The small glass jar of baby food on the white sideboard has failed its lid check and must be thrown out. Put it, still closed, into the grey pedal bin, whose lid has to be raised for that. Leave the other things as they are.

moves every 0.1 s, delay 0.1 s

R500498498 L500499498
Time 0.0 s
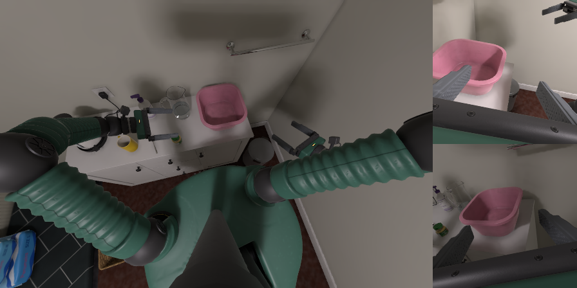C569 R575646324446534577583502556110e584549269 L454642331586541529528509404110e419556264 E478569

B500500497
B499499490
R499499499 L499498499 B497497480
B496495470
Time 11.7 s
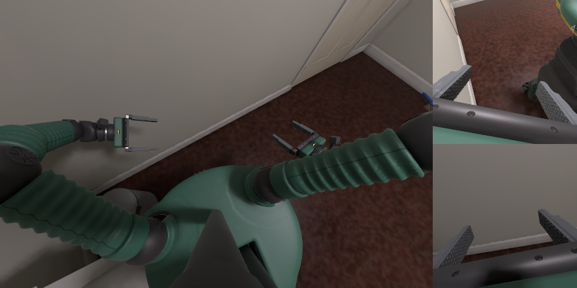C569 R575645324446534577583502556110e584549269 L434643316582555518500531405110e417554258 E478569

L464501486510515510500
L463501486510515509500
L463501485509516509500
L463501485509516509497
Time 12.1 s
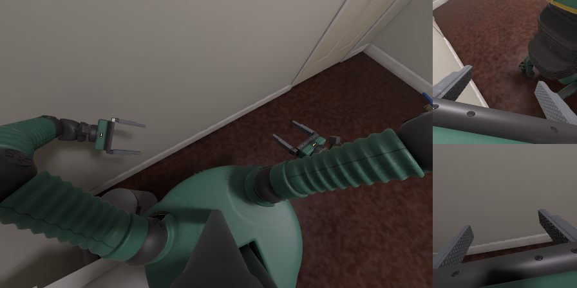C569 R575645324446534577583502556110e584549269 L419643310577564510475543413106e413556258 E478569

L463500484509517508500
L463501482508517507500
L463501480508517507500
L464501478508517507496
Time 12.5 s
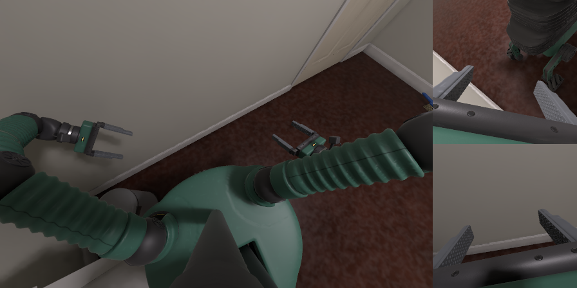C569 R575645324446534577583502556110e584549269 L403644303570571500450549428103e408559258 E478569

R500499499 L465500476507518507500
L466500475507518507500
L466500474506518506500
L467500472506519505496
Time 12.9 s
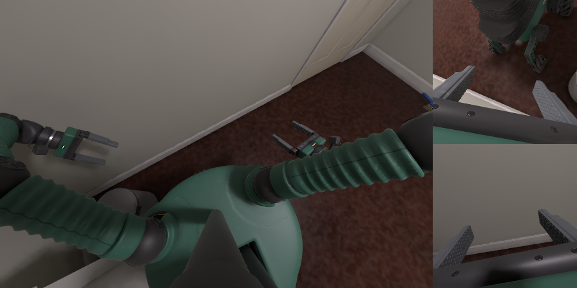C569 R575646324446534577583502556110e584549269 L388645294562578492430550450099e404561256 E478569

L468500471506519505500
L469500470505519505500
L470500468505519505500
L472501468504520504497
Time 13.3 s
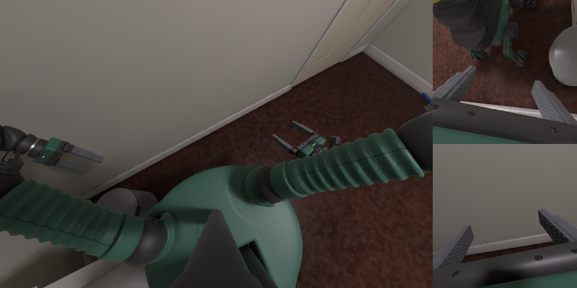C569 R575646324446534577583502556110e584549269 L373645280552584482415548479095e400563252 E478569

L473503468504520504500
L474505469504520503500
L476508471503520503500
L477511473502520503496
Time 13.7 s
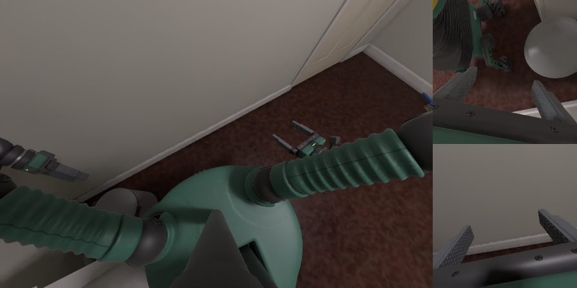C569 R575646324446534577583502556110e584549269 L363647269543587474411545503092e399563250 E478569

L479516478502520502500
L479521481502520502500
L480526485501520502500
L480528488501520501497
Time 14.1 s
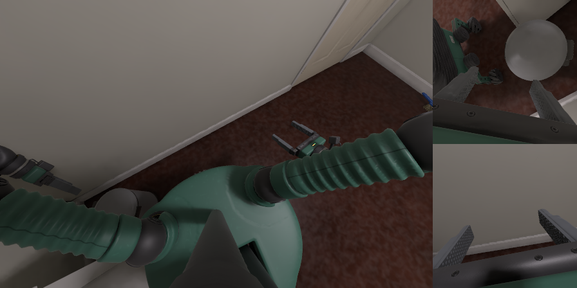C569 R575645324446534577583502556110e584549269 L353656259531589465416542533088e396566249 E478569

L481531491500521501500
L480533493500521501500
L481535495499520501500
L481536495499520500500
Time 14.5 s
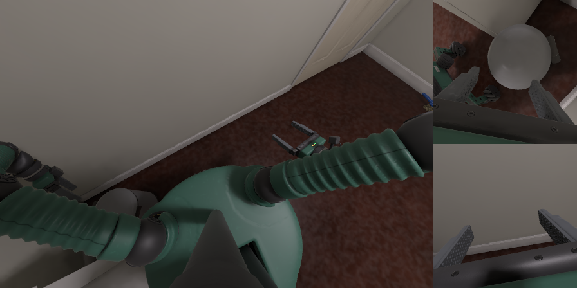C569 R575645324446534577583502556110e584549269 L345671256519588457429543556085e391573251 E478569

L481536495499520500500
L480536495498521500500
L480536495497520499500
L481536495497520499500
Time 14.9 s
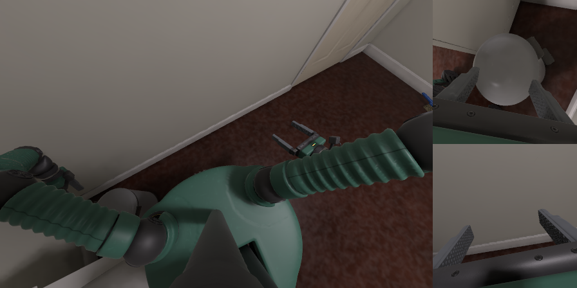C569 R575645324446534577583502556110e584549269 L338684254509587451447545572085e388580254 E478569

L481536494497520499500
L482536494496520499500
L482536493495520498500
L483536491495519498500
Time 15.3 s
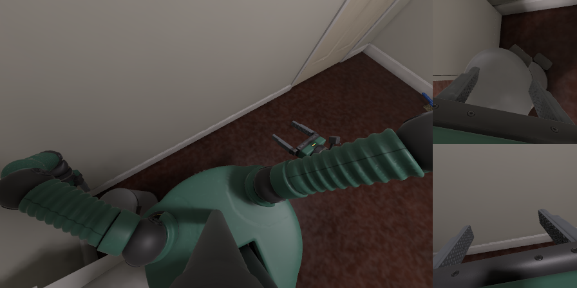C569 R575646324446534577583502556110e585549269 L329702251495583445474552581085e384595258 E478569

L484536490495519498500
L485535489495518498500
L486536487496514499500
L488534487497508500500
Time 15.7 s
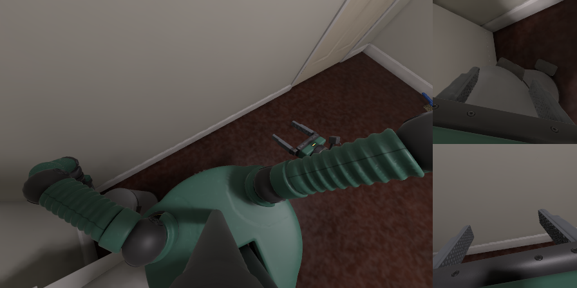C569 R575645324446534577583502556110e585549269 L323716247486580441494558581085e382605259 E478569

L493521491
L498507497500501501500
hold
hold
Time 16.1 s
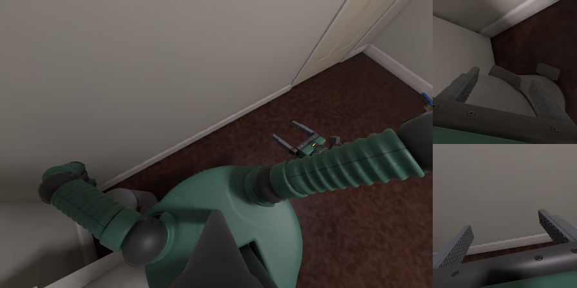C569 R575645324447534577583502556110e585549269 L321724245483579441498560580085e382615259 E478569

hold
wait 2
L500496500
hold
hold
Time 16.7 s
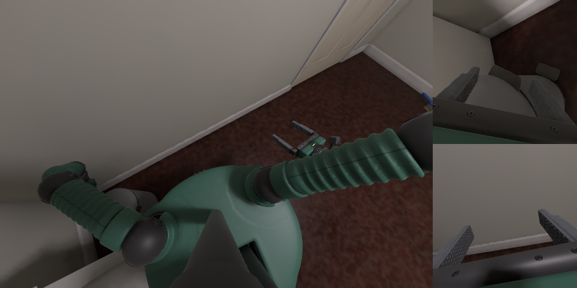C569 R575645324447534577583502556110e585549269 L321723245483579441498560580085e382614259 E478569

hold
L498509493
L496519486
L495524482
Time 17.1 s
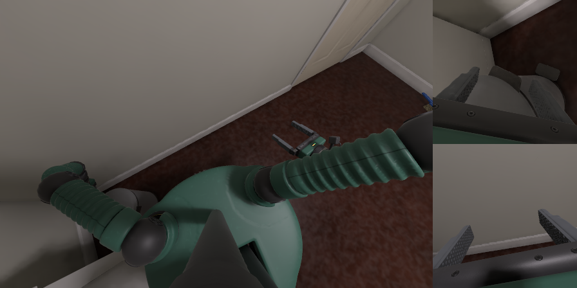C569 R575646324446534577583502556110e584549269 L320724244483579441498560580085e381615259 E478569

L495523482
L495521483
L496518485
L497514488
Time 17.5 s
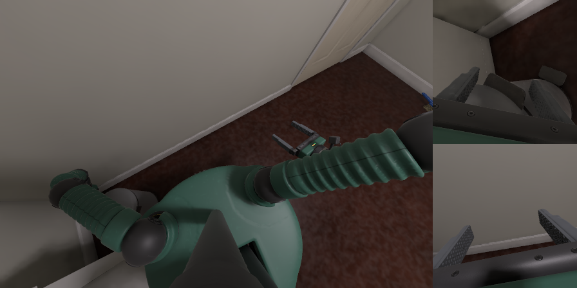C569 R575645324446534577583502556110e585549269 L318736236483579441498560580085e380627254 E478569

L498508491
L498496495500499500500
L500483498501497500500
L501472500501494502500
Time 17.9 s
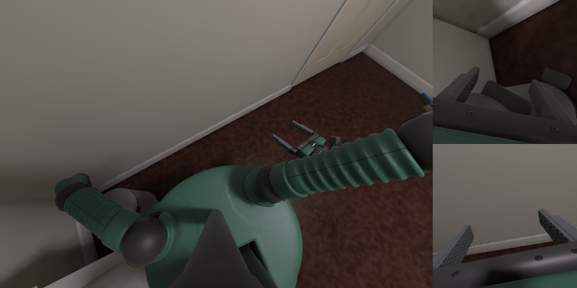C569 R575645324447534577583502556110e585549269 L317738233483579440498560580085e380629253 E478569

L502466500501490503500
L507460500501485504500
L514455500500482504497
L520452500500481505500
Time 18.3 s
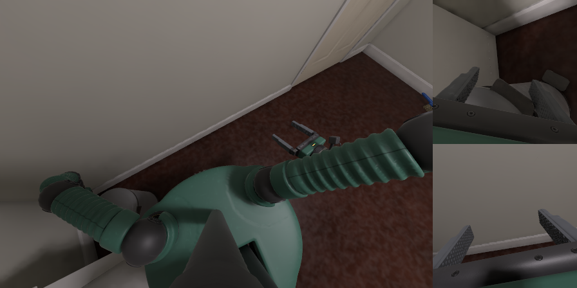C569 R575645324447534577583502556110e585549269 L319726233488579440485558580085e379617253 E478569

L524453500500481505490
L526455502499481505500
L529458502498481505491
L529459503498481505500e509466499
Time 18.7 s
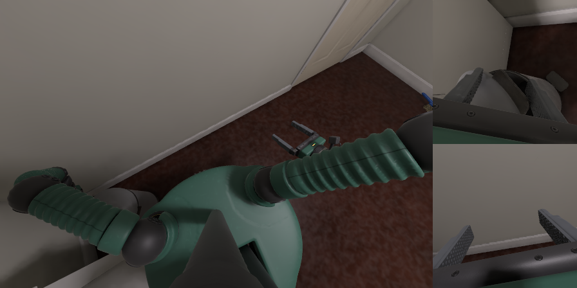C569 R575645324447534577583502556110e585549269 L329705234499579438457556571067e382596255 E478569

L530459503498481505490
L531460503497481505500
L533462502497481505495
L536465502496481505500
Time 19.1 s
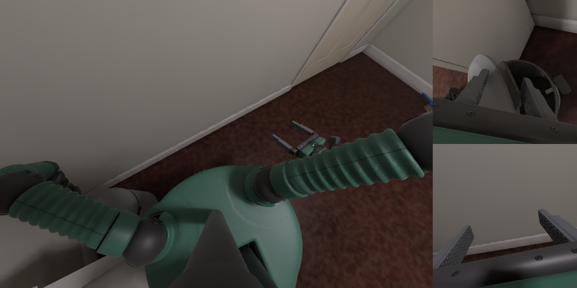C569 R575646324447534577583502556110e585549270 L339691235508577437438553557055e386585255 E478569

L539467501496481505500
L542470500496481504500
L544473499495481504500
L545477499494482505500
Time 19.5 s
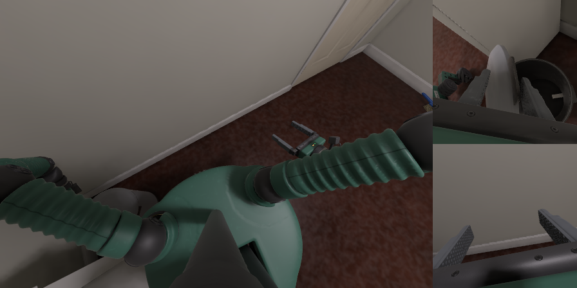C569 R575646324447534577583502556110e585549269 L357677235521575437419550532050e395570255 E478569

L544480500494482505500
L543484500494482505500
L541488500493482504500
L537492500493484504500
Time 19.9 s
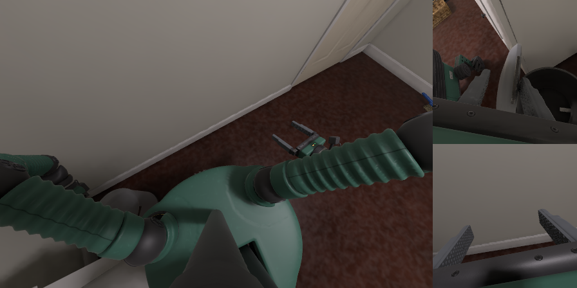C569 R575646324447534577583502556110e585549269 L375670235531571437410544506050e402563256 E478569

L533494499494486504500
L528496499495488503500
L523498499496490502500
L517499500497493501500
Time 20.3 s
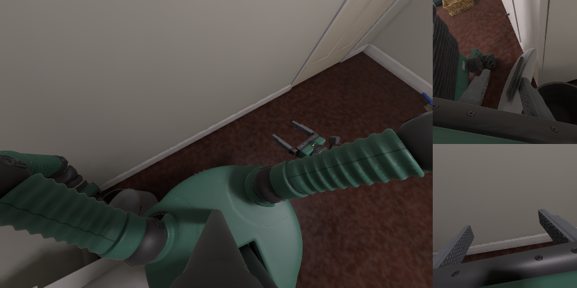C569 R575646324447534577583502556110e584549269 L387668235538568438409539487050e405560256 E478569

L512499500497495501500
L507499499
L502499500
L496496502
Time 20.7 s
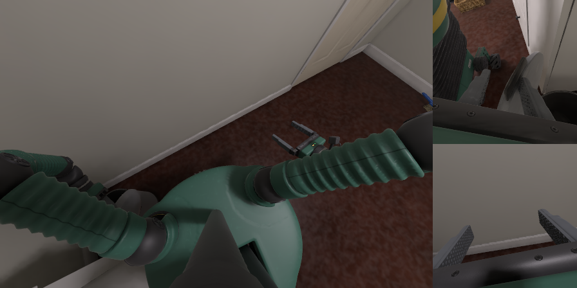C569 R575646324446534577583502556110e584549269 L392668235541567438409536479050e406560257 E478569

L491492506501501500500
L488488509
L486485512501501499500
L485482515501502499500
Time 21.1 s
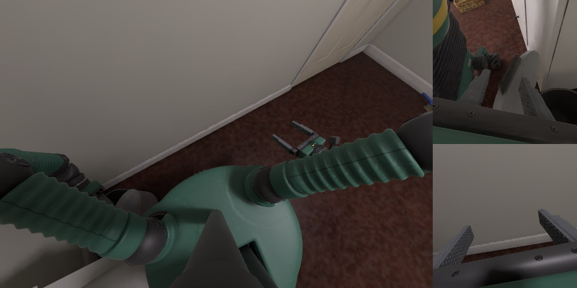C569 R575646324446534577583502556110e585549269 L389665237541567438409537480050e407560257 E478569

L485481516
L487481517501502500500
L490482515501502499500
L494488509
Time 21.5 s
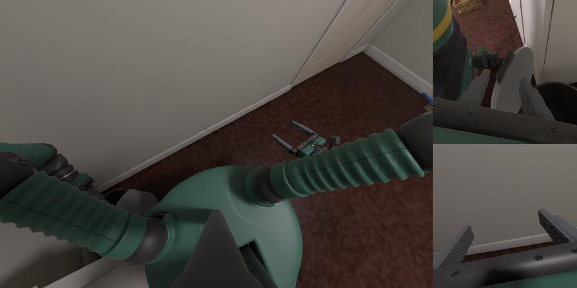C569 R575646324446534577583502556110e585549269 L383658244540568438409538482050e407560258 E478569

hold
hold
hold
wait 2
L500500499
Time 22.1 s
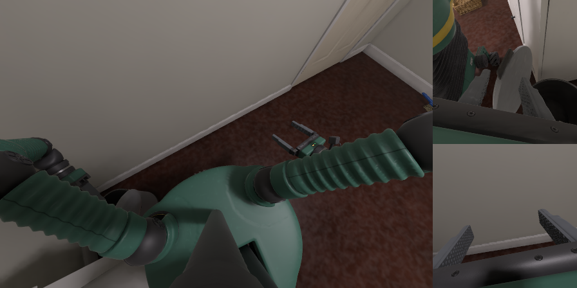C569 R575646324446534577583502556110e585549269 L382655247540567438409539483050e407560258 E478569

hold
hold
L500499499
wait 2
E505499
E522496
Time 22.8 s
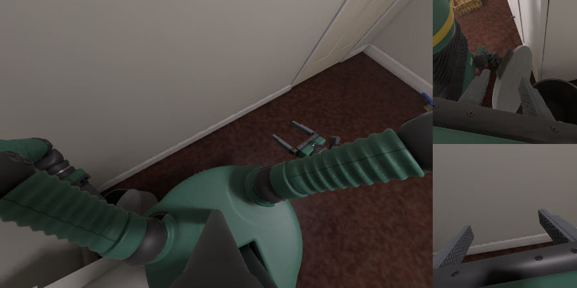C569 R575646324447534578583502556110e585549269 L382655247540567438409539484050e407560258 E478569

E547491
E575485
E603479
E627475
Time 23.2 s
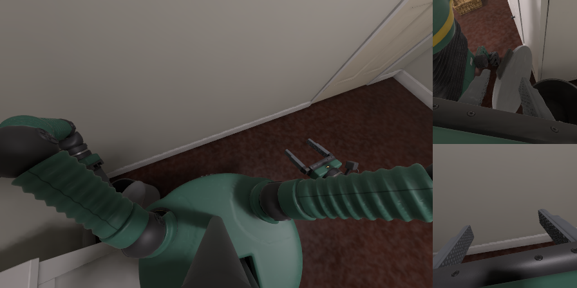C566 R592646305465534587593502537110e590550249 L387656271526567431408539504050e414561277 E490566

E646471
E659468
E666467
E667467
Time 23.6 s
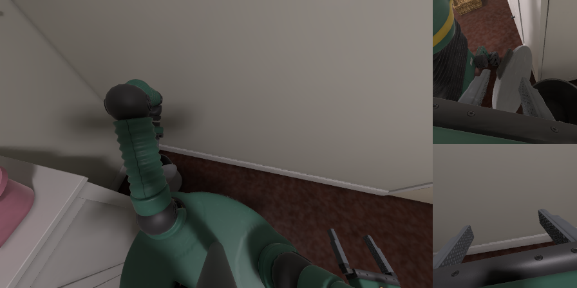C558 R615649223532534589594502466110e576552183 L440658335473567431434539564050e464563321 E532558

E660468
E647471
E628475
E604480
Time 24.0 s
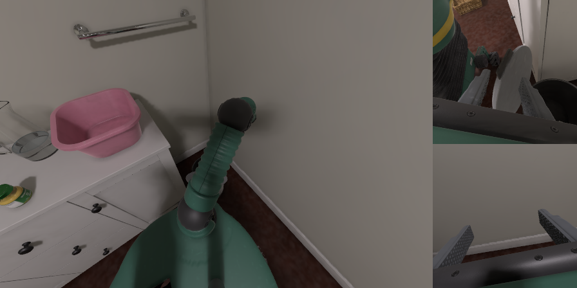C551 R589651158576534555558502419110e535555147 L508661349439567459481539590050e520565324 E567551

E575485
E545491
hold
hold
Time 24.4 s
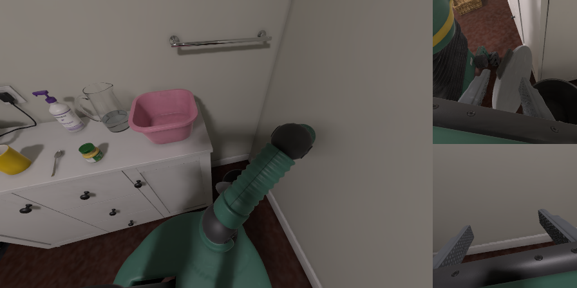C548 R562652132590534528529502404110e507556139 L545662340429567480511539592050e548567312 E585548

hold
hold
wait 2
L501487502501500499500
L503474504501500498500
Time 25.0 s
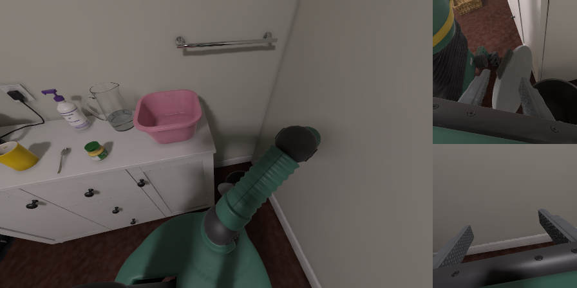C547 R560652131590534527528502404110e505556139 L547662339429567481512539591050e550567311 E586547

L505461506503500495500
L504454507505500493500
L503448508507500490500
L501446508508500487504
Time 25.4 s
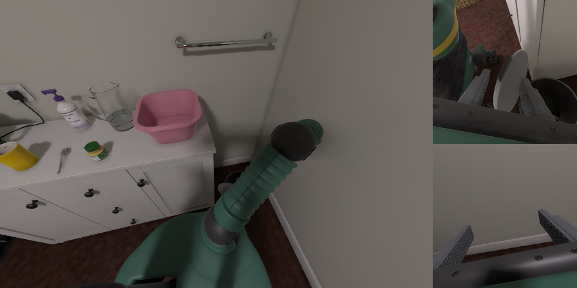C547 R560652131590534527528502404110e505556139 L549645341435574485516532593050e539557305 E586547

L498445508508501485500
L496445509509502485505
L495446509510502484500
L495446509510502484505
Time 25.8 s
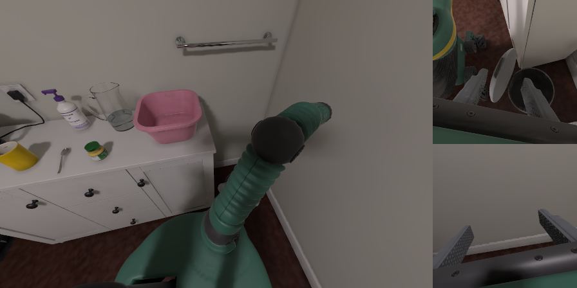C547 R560652131590534527528502404110e505556139 L549623345453588497523516596058e522547294 E586547

L494446509511502484500
L493446510511502485505
L490446513511502486500
L486448516511502488506
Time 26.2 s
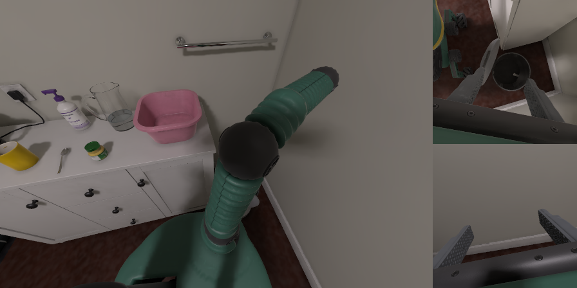C547 R560652131590534527528502404110e505556139 L546600349475596513527494596068e508544285 E586547

L479453521510501492500
L471460525509500496506
L461472529506499500500
L454483531504498502505
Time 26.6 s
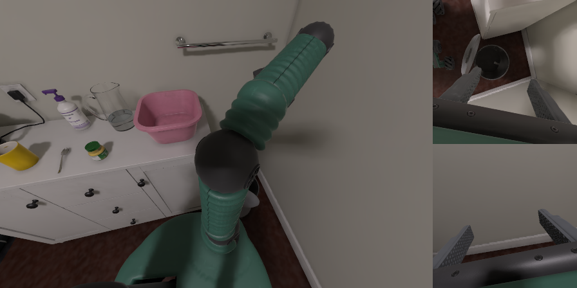C547 R560652131590534527528502404110e506556139 L538583357485596525527480594080e503543282 E586547

L450491530503497504500
L448495526503496505504
L446497522503496505500
L444498518502497505505
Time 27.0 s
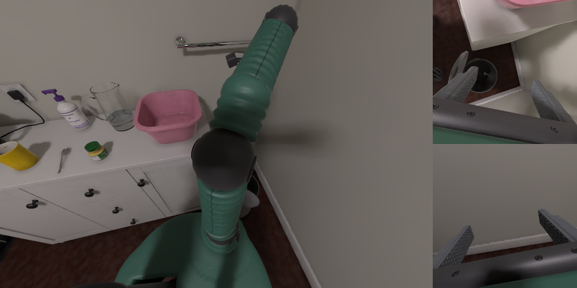C547 R560652131590534527528502404110e506556139 L518578368480594529524476594089e503543283 E586547

L443499514501497504500
L442500511501496504505
L442500507501496504500
L442499503501496504504
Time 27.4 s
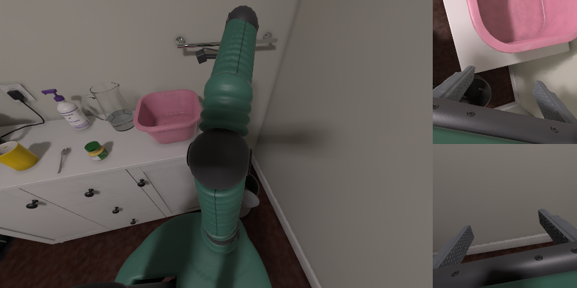C547 R560652131590534527528502404110e506556139 L492578375473592529520476595099e501543283 E586547

L442499499501496504500
L442499496500496504504
L442499492499496504500
L443499489498495504500
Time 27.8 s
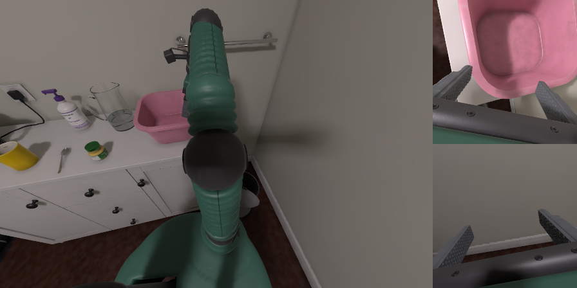C547 R560652131590534527528502404110e506556139 L470578375468591528517476596107e500543283 E586547

L444500485497494504500
L445500482496494505500
L446500480495494505500
L446501478494493504500
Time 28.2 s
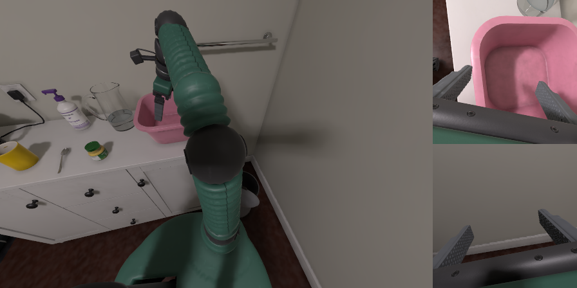C547 R560652131590534527528502404110e506556139 L447578369461590522511481598107e500544286 E586547

L446502478493493503500
L447504478493493502500
L447506480494494501500
L446508483495494501500
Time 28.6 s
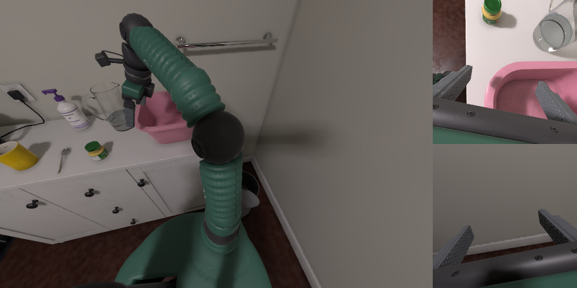C547 R560652131590534527528502404110e506556139 L421580358457590508501492600107e500547302 E586547

L446511486496494500500
L447515489496495499500
L449520491497496499500
L451524493498496499500
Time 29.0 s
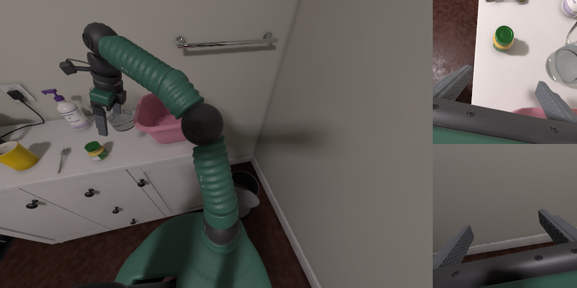C547 R560652131590534527528502404110e506556139 L402584353458591500494498600107e491552313 E586547

L458525495500497499500
L465524496500498499500
L473520497
L480516498
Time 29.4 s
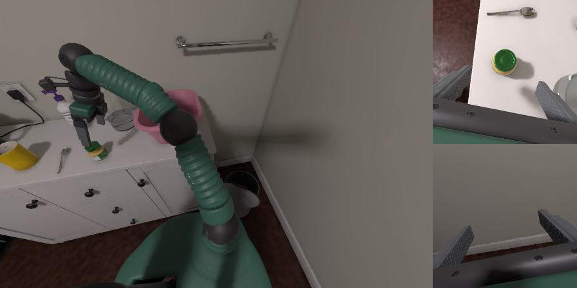C547 R560652131590534527528502404110e506556139 L384595350460592495489500599107e476561320 E586547

L490508499
L498502500
hold
L501498500
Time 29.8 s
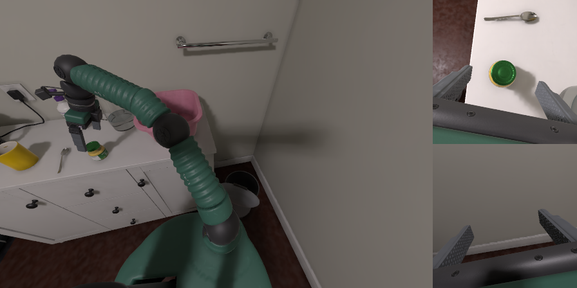C547 R560652131590534527528502404110e506556139 L378600349460592495489500599107e472564320 E586547

hold
L500505499500499500489
L499518498
L496528497
